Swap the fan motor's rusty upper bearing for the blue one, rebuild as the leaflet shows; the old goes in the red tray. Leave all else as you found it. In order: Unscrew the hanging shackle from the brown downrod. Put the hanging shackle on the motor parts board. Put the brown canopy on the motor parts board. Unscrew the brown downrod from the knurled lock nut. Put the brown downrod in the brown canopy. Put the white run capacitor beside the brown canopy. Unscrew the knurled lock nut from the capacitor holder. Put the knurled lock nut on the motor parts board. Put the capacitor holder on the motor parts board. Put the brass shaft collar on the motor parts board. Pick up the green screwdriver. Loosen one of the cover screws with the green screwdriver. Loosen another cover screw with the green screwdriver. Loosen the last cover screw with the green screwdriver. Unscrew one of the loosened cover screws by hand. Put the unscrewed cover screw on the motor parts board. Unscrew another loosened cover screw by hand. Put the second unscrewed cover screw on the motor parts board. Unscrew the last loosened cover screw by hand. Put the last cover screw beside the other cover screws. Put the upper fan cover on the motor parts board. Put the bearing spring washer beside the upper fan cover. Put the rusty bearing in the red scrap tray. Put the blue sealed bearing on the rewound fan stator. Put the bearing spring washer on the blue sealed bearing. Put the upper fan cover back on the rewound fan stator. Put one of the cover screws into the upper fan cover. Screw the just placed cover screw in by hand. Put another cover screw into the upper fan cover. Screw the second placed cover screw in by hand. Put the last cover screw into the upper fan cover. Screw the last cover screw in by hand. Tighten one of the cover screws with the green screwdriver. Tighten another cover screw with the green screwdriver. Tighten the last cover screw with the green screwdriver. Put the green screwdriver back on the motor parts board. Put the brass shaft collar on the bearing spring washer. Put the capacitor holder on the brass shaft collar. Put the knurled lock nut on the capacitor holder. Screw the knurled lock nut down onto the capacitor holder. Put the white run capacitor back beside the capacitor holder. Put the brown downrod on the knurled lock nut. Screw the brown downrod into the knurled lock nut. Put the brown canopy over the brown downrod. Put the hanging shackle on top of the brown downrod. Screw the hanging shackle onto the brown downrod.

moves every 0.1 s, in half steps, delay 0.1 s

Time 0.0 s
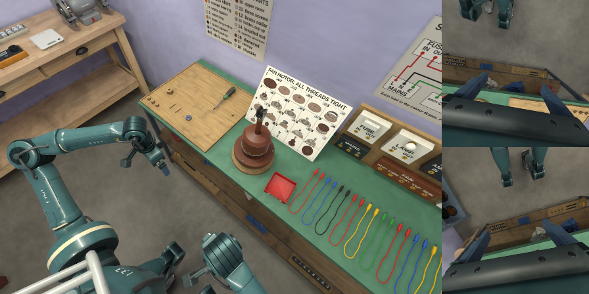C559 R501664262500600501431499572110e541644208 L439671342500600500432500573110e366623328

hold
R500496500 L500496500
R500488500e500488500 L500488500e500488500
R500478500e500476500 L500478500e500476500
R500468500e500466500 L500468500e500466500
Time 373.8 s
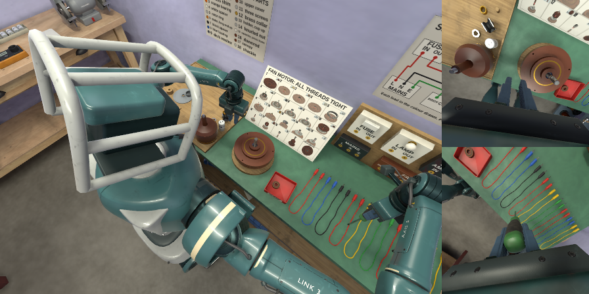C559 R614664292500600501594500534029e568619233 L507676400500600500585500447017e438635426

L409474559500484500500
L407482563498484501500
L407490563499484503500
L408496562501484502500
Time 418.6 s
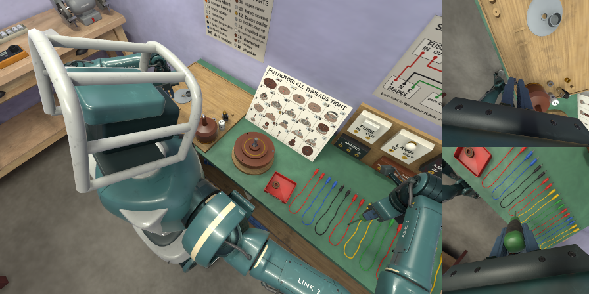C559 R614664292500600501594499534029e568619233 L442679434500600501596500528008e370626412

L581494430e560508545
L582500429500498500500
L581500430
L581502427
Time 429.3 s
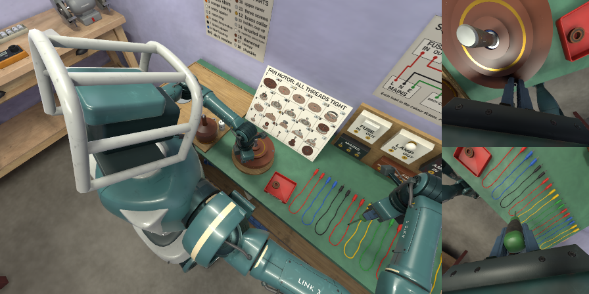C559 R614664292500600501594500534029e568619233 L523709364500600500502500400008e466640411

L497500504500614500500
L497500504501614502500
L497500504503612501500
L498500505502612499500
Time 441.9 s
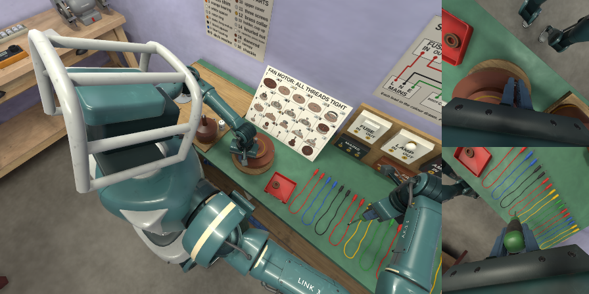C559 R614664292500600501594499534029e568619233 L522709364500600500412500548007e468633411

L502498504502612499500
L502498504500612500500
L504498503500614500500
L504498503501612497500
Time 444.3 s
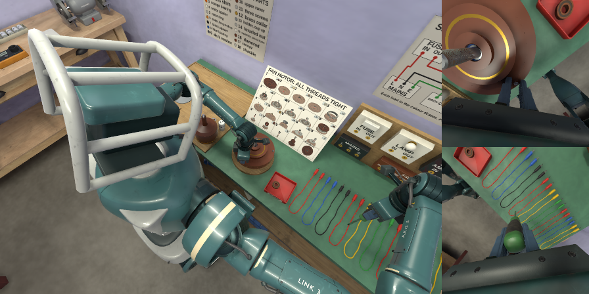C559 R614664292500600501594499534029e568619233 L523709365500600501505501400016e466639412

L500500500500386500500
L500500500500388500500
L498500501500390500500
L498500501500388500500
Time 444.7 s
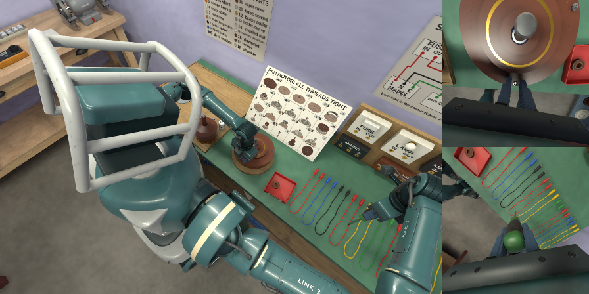C559 R614664292500600501594500534029e568619233 L523709365500600500584500445016e465643411

L500500500500386500500
L499502498500386500500
L499502498500402500490e498512496
L500500500500480500500
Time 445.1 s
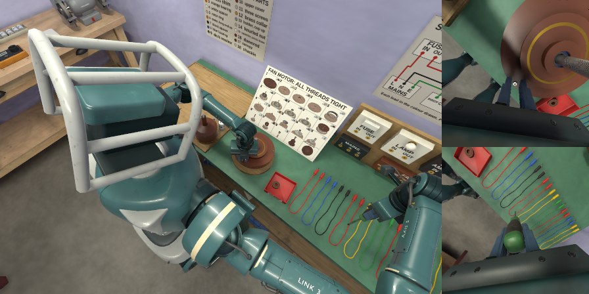C559 R614664292500600501594500534029e568619233 L522709365500600500599500513016e464647411

L501498502500562500500
L501500502500604500500
L501500502500612500500
L501500502500614500497
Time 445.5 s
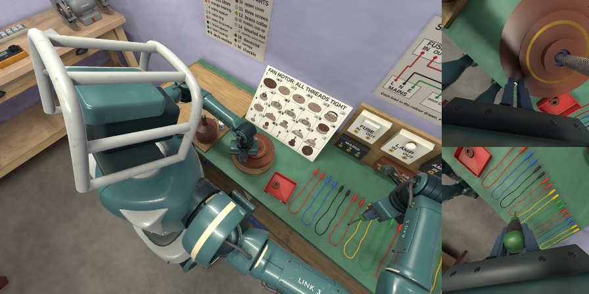C559 R614664292500600501594499534029e568618233 L523709365500600500596500471008e464644411

L501500502502614499500
L501500502502614499500
L501500502500612500500
L501500502500612500500
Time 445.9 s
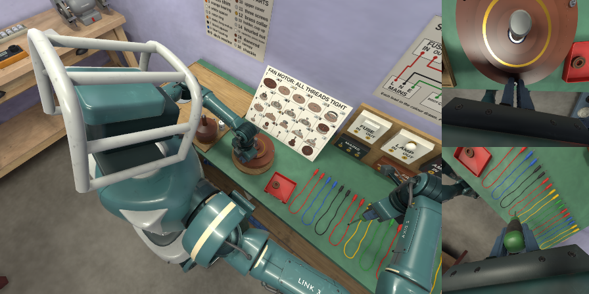C559 R614664292500600501594500534029e568618233 L523709365500600500542500409007e466640411

L501500502502614499500
L499500503502614499500
L499500503502612499500
L499498503502614499500
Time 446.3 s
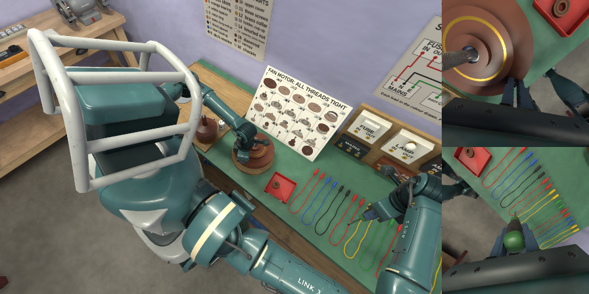C559 R614664292500600501594500534029e568618233 L523709364500600500461500408007e467637411

L499498503500612500500
L501498502500612500500
L502498504502612499500
L502498504502612499500
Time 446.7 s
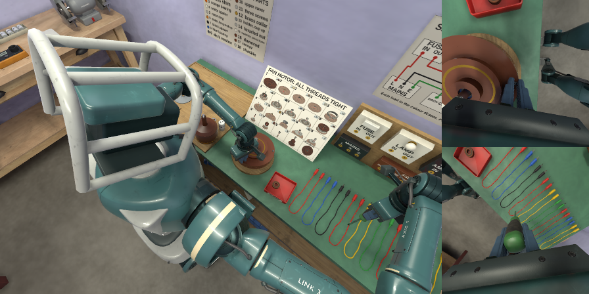C559 R614664292500600501594499534029e568618233 L523709364500600500403500477007e468635411

L502498504502614499500
L502498504502612499500
L502498504502612499500
L502498504500610500500
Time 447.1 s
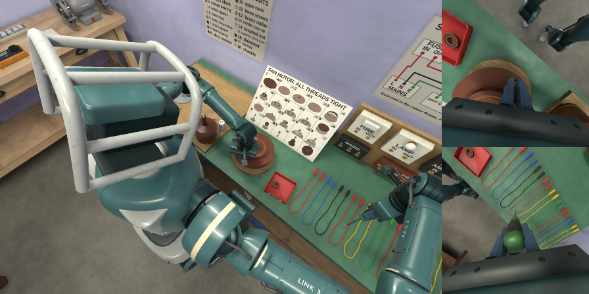C559 R614664292500600501594499534029e568618233 L523709364500600500412500548007e468633411

L502498504499612498500
L502498504501612497500
L502498504501614497500
L502498504502614499500
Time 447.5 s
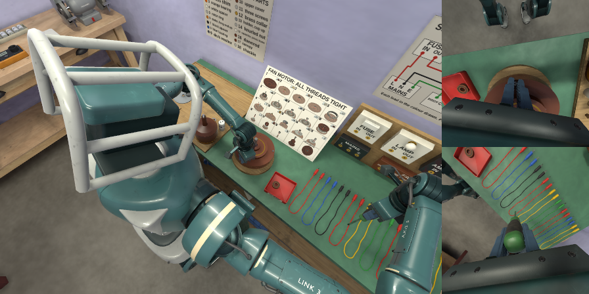C559 R614664292500600501594499534029e568618233 L522709364500600500477500597007e468631411

L501498502502604499500
L503498501502564499500
L503498501500524500500
hold
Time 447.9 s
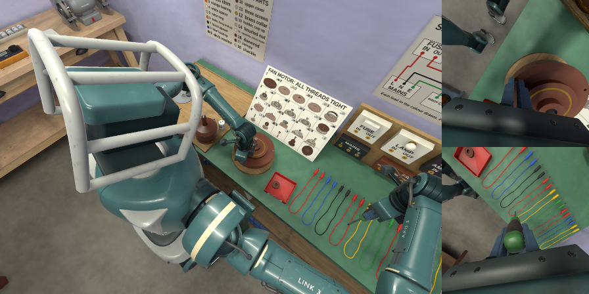C559 R614664292500600501594499534029e568618233 L522709364500600500536500593007e469630411

hold
L503498501502498499509
hold
hold
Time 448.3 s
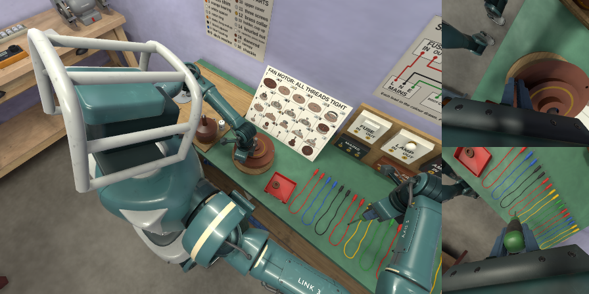C559 R614664292500600501594499534029e568618233 L523709365500600501537499593015e469630411

hold
L499498498
L499488498
L498478501
L493476504500494500500
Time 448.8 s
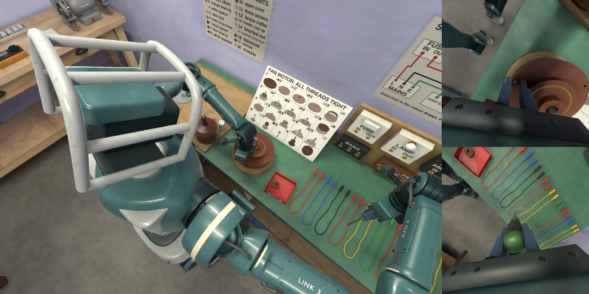C559 R614664292500600501594500534029e568618233 L523706364500600501536499593016e469628411

L484478508500484500500
L463484520500462500500
L442488531498442501500
L429490537498430501500e437484543
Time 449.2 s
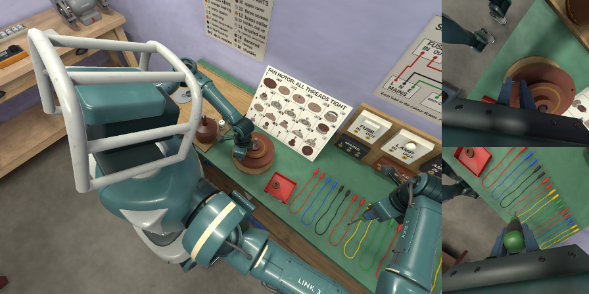C559 R614664292500600501594500534029e568619233 L517703367500600501517499599016e462626416

L426488539500424500500
L424488540500422500500
L422490541500420500500
L424488540501422502500
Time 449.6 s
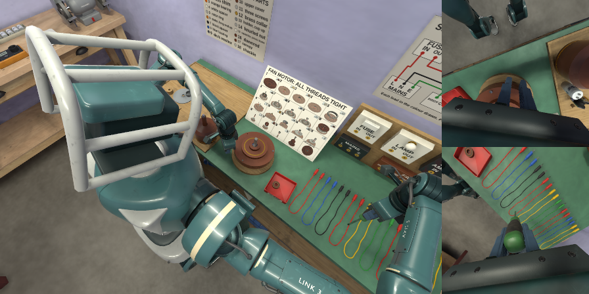C559 R614664292500600501594500534029e568618233 L499700377501600501455500589016e445623425

L423488539499422503500
L424488540500422500500
Re498500501 L422490541500420500500e401492514
L425490542499422503500
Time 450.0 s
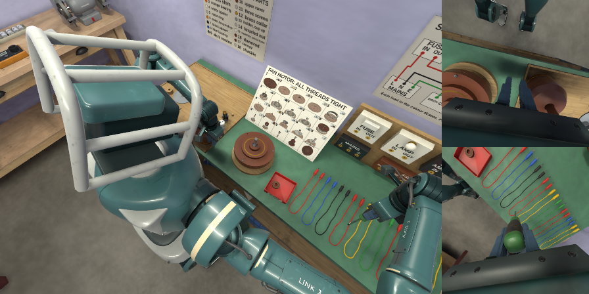C559 R614664292500600501594500534029e568618233 L482698386501600501413500549016e424622429

L429492545499422503500
L431496550500422500500
L433500554500424500500
L434500555501422502500
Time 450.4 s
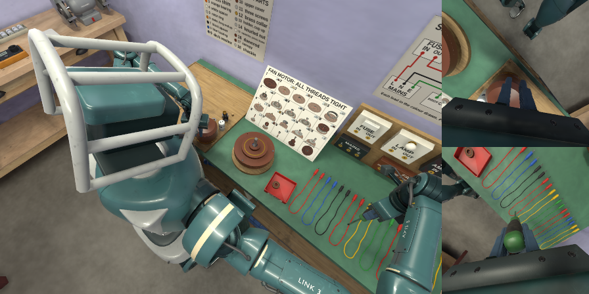C559 R614664292500600501594500534029e568618233 L469697395501600501400501500016e401623428

L434500555501422502500
L435500557500422500500
L435500557500424500500
L433500558501422502500
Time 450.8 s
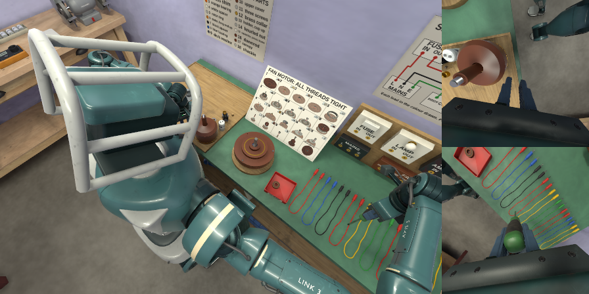C559 R614664292500600501594500534029e568618233 L454697407500600501417501445016e380624419

L435500557501422502500
L434500560500422500500
L435500557500424500500
L435500557500424500500
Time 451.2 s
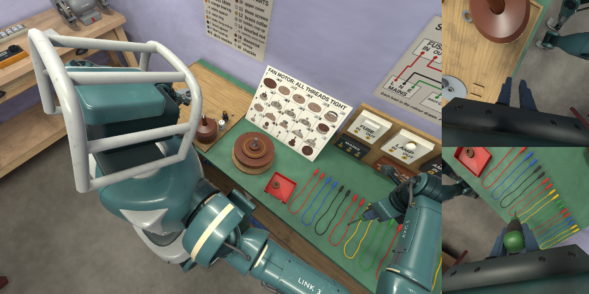C559 R614664292500600501594500534029e568618233 L438697421500600500468500405016e366625409

L433500558501422502500
L433502558501422502500e468506461
L436502559500422500500e473508467
L442510560500422500500e482508475
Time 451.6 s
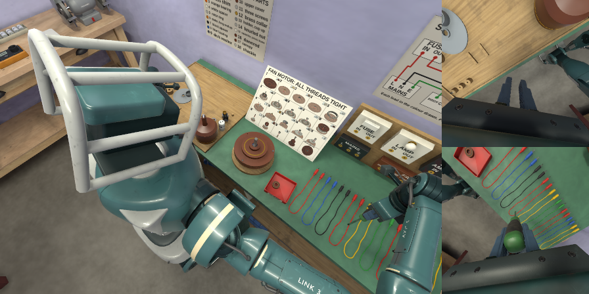C559 R614664292500600501594500534029e568618233 L425697432500600500519500402016e358626400

L447518562501424502500e493504490
L449524566501422502500
L452528566500422500500
L453530566500424500500
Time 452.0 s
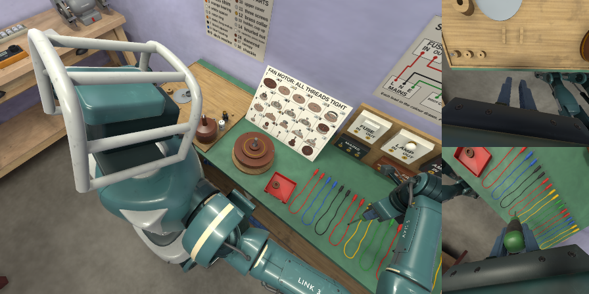C559 R614664292500600501594499534029e568618233 L414701445500600500570500428016e357626400

L452530566501424502500
L453528566501424502500
L452528568503422501500
L453530566503422501500
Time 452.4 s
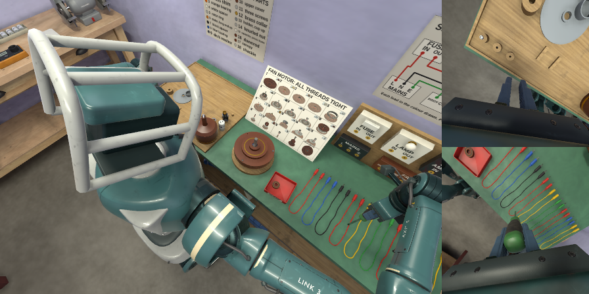C559 R614664292500600501594500534029e568618233 L403707460500600499598500479016e361626404

L453530566500422500500
L453530566500424500500
L456526562501428502500
L464520548503444501500
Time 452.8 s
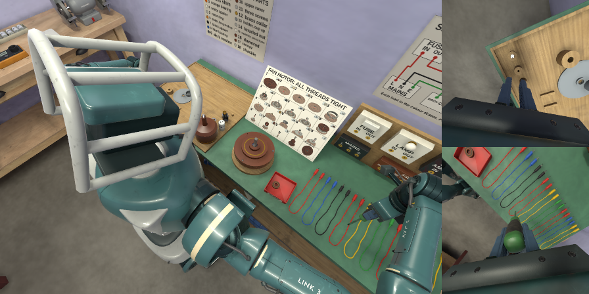C559 R614664292500600501594500534029e568618233 L392714475501600499591500542016e369626412

L477512533503462501500
L489506517501482502500
L497502506500496500500
hold
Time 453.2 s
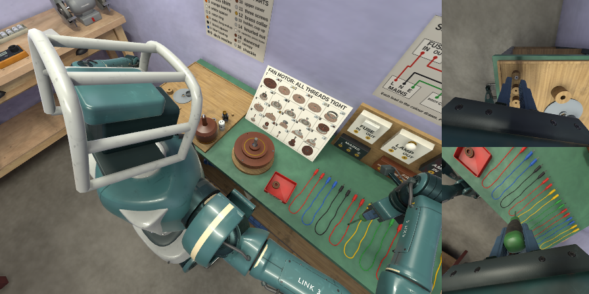C559 R614664292500600501594500534029e568618233 L389716480500600500582500557016e373627415

hold
hold
L500506500
L500514500e509498509
